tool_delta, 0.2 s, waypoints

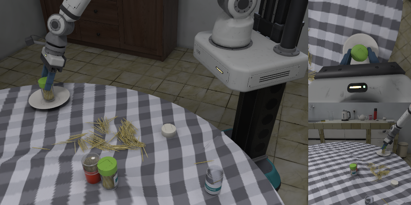R -395 585 937, -36 90 -23, -52 1 86, 47. Camera 1414, 0 58 81, 100 0 0

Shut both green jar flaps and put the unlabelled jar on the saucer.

R498499505500500500494
